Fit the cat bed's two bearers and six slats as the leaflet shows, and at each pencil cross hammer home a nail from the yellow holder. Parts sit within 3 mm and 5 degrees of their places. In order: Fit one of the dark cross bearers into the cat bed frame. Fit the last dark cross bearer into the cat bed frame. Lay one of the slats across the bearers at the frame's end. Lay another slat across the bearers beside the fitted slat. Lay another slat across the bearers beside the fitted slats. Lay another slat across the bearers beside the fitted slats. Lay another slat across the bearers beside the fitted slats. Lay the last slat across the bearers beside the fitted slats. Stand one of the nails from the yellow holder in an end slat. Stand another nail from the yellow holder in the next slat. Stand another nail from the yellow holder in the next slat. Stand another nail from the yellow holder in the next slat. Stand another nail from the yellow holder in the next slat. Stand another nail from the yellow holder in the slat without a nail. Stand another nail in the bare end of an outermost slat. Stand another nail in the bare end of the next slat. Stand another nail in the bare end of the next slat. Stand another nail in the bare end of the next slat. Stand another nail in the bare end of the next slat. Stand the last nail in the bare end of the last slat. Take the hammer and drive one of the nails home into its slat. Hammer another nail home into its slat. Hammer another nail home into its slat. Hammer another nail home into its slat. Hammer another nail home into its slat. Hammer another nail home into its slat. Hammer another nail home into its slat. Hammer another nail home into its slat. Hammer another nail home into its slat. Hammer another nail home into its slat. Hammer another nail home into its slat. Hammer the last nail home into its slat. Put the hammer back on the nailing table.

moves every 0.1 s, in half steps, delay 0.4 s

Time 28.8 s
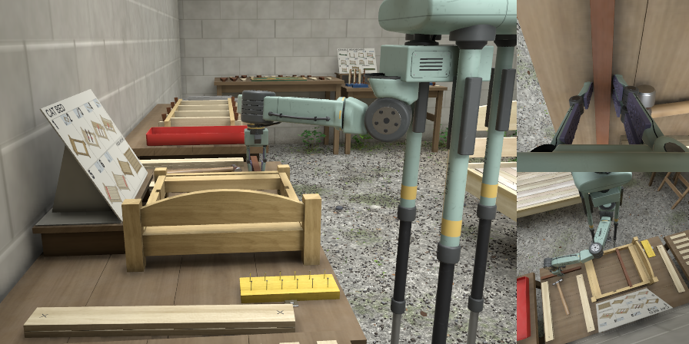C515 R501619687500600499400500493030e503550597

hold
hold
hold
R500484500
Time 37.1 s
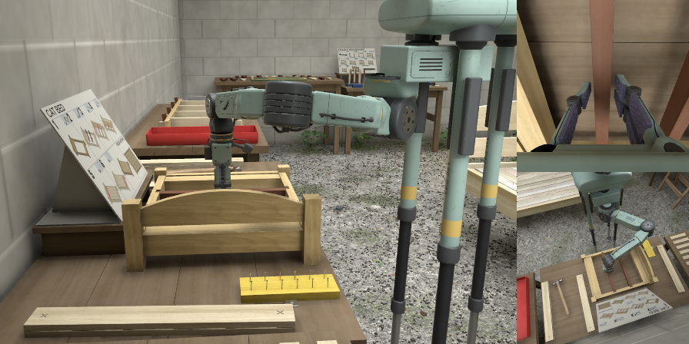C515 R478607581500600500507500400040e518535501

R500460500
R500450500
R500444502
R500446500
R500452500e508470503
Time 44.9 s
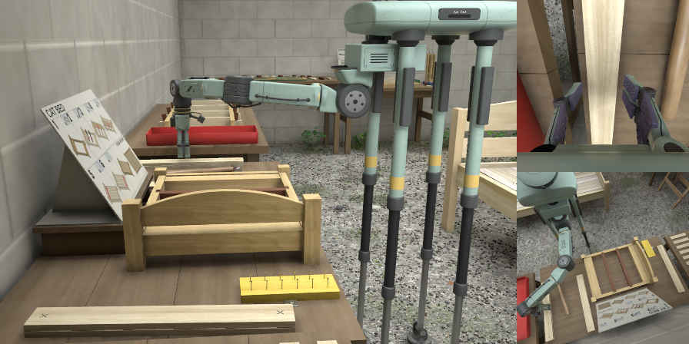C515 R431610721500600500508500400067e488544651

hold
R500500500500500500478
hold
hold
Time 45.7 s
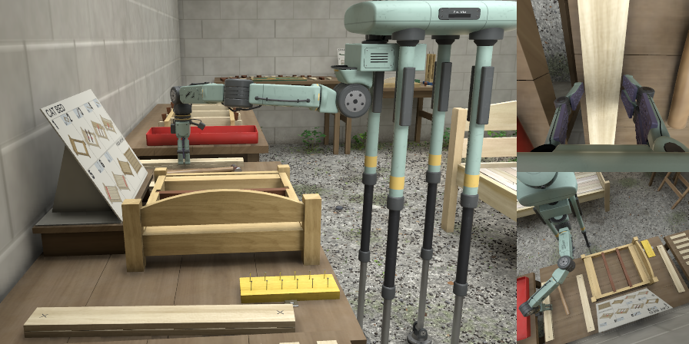C515 R431616721500600500508500400061e488546652

hold
R500484500
R500468500
R502448498
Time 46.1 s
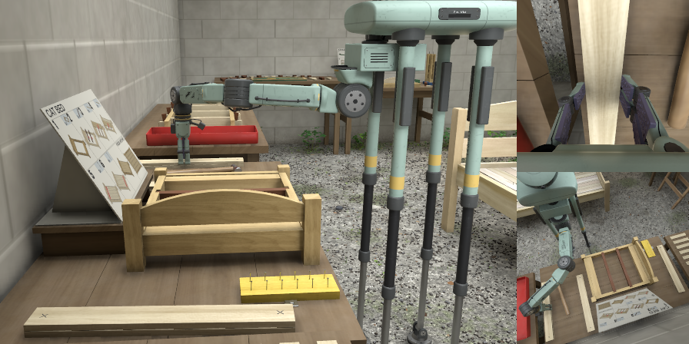C515 R431616721500600500508500400057e488546652

R505434497e506464491
R511418494e506454489
R516404486500502500500e509446479
R522414465500508500500e511452457
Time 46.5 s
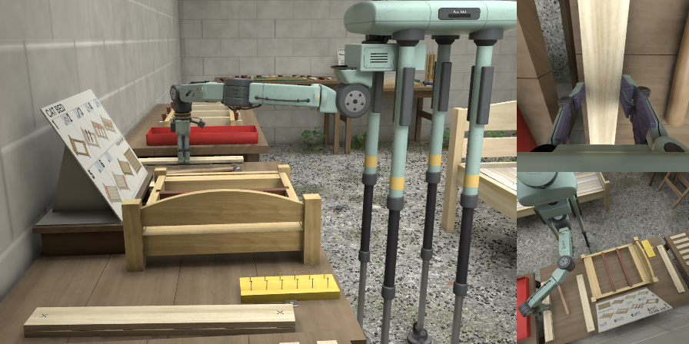C515 R431613721500600500508500400056e488545651

R520430440500516500500e514460435
R516456415500524498500e515474421
R512478401500532498500e518488412
R509492392500536498500e523496406
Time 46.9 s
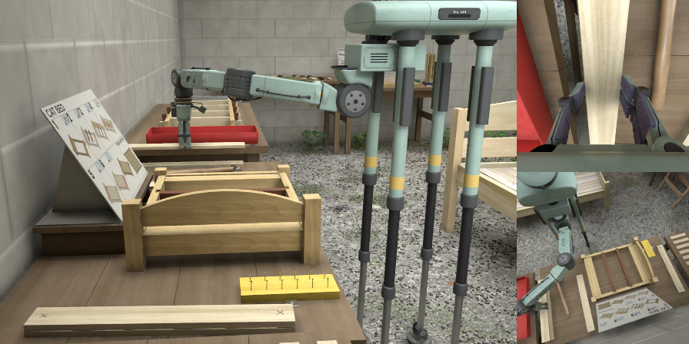C515 R433597720500600500507500400056e489536649

R509498390498536498500e529500407
R510498388498534500500e533502410
R512498388498534500500e536502415
R512498388500534498500e539504419
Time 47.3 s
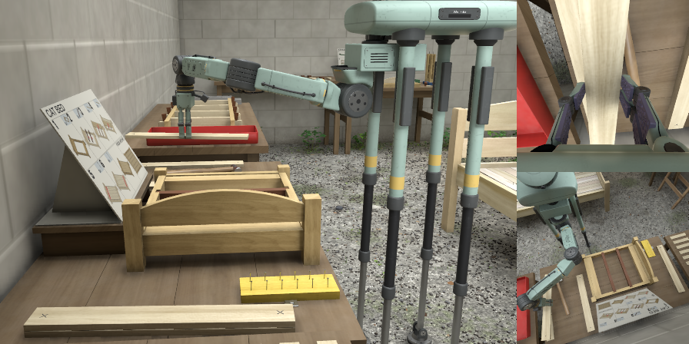C515 R437587704499600500491500400056e492530633

R509498390500534498500e543504424
R509498390500534500500e544506428
R509496392498534500500e545506434
R509498390498534500500e546504440
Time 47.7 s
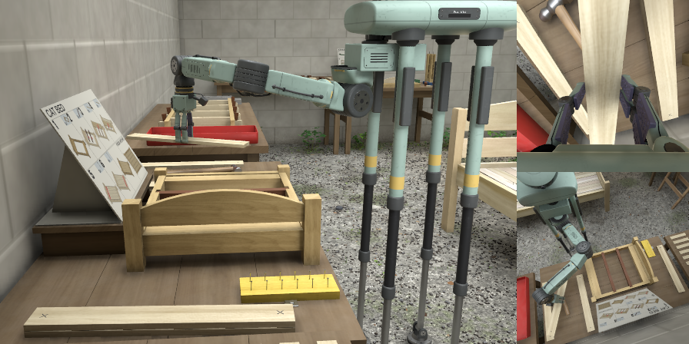C515 R439586681499600500466500406056e499530614

R509498390498534498500e547504445
R510496388500534500500e549508445
R510496388500536500500e551512447
R512498388500536500500e550508453
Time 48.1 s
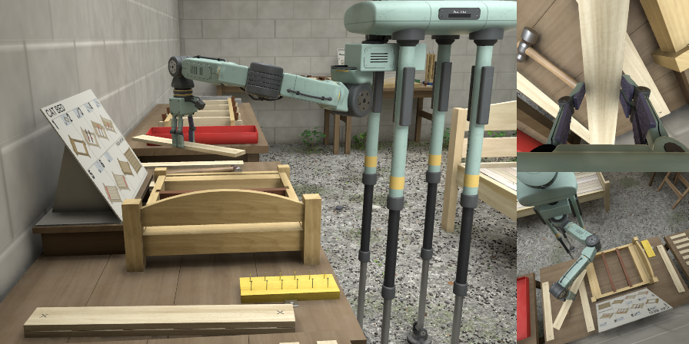C515 R441586658499600500443500418056e509532598

R512498388498534500500e547508459
R509496392498534500500e544508465
R510496388498534500500e546506467
R509498390500534500500e541504472
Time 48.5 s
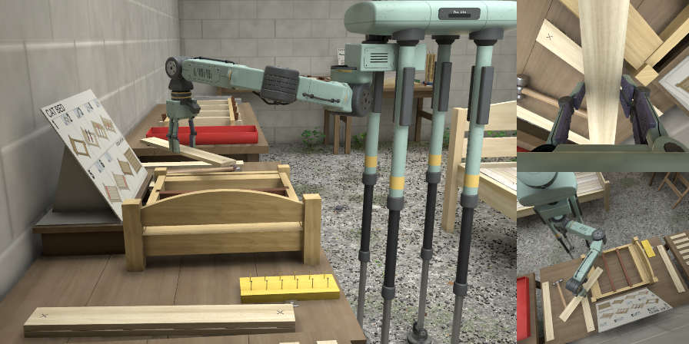C515 R443586636500600501424500435056e519533586

R509496390500534500500e536508475
R510496388498536500500e534506479
R510498388498536500500e529506482
R505504391498532500500e522506487
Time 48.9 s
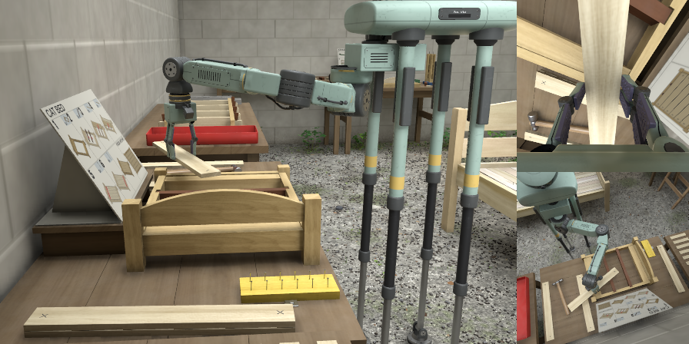C515 R446585613500600500410500456056e529535579

R499508391500526500500e509506493
R488516397
R482520408498504502500
R480518432
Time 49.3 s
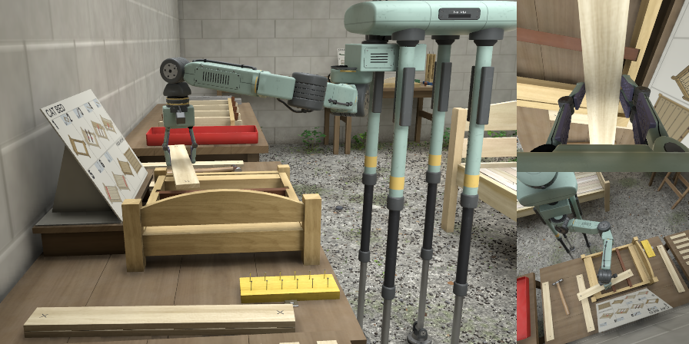C515 R448585590500600500402500480056e536537574

R485512455
R493506481
hold
hold
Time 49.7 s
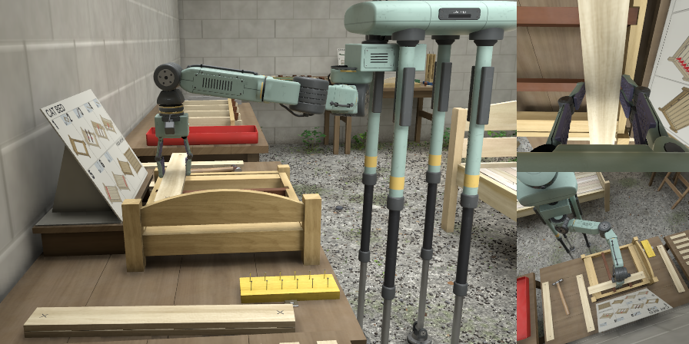C515 R446588569500600501400501492056e536539574

hold
R497510493
R496522487498500500500
R496530487
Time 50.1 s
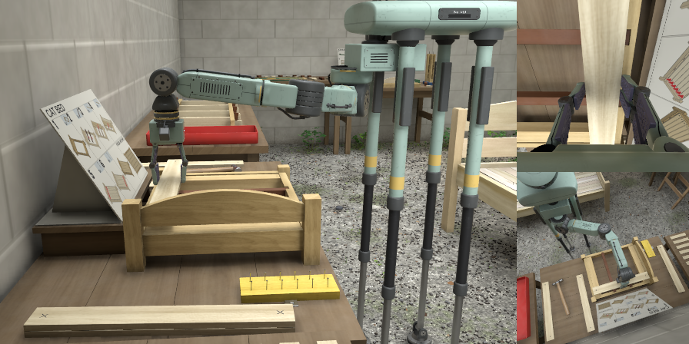C515 R445590563500600500400500492056e534541575

R497530491498500500500e500506500
R499526494498500500500
R498520498
R499514504
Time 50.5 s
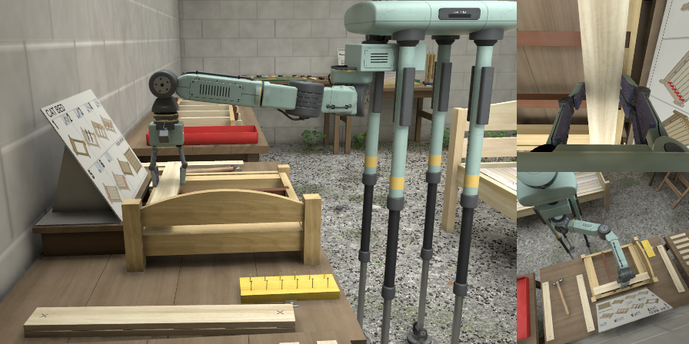C515 R444592561500600499400500492056e533542575

R499508506
R499502508
R498500510
hold
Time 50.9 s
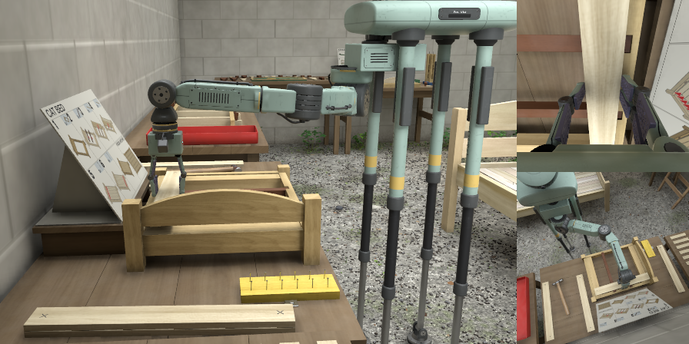C515 R444598560500600498400500492056e533543575

hold
R500502502502500500500
R500506500504500501500
R498504500
